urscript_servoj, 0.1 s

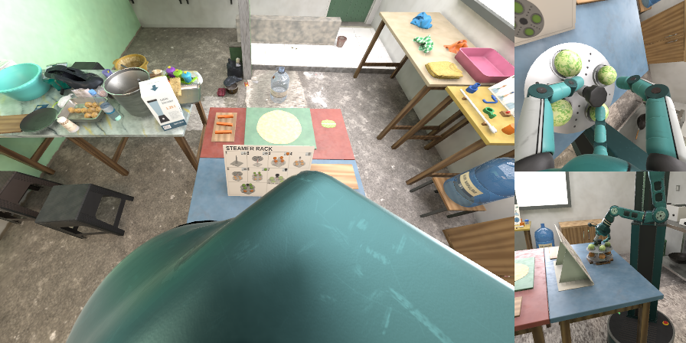R joints 83 -19 120 9 -66 98, 58 -311 155, -47 -44 -77, -88 33 34, 58, tips 0 -37 153, 32 18 152, -33 19 153. Torso joints 839. Base. Head -52 62. Camera 70 -50 914, 29 -37 -88, -79 -62 0
servoj([1.4451, -0.3273, 2.0958, 0.1513, -1.1547, 1.7163])
rq_move(155)
set_thumb([0.000, -0.037, 0.153])
set_index([0.032, 0.018, 0.152])
set_middle([-0.033, 0.019, 0.153])
set_torso([0.839])
set_base([0.000, 0.000, 0.0000])
set_head([-0.9084, 1.0807])

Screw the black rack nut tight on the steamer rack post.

servoj([1.5840, -0.2577, 2.1030, 0.3336, -1.3707, 1.6190])
set_index([0.032, 0.019, 0.153])
set_base([0.000, 0.000, 0.0001])
set_head([-0.9061, 1.0811])
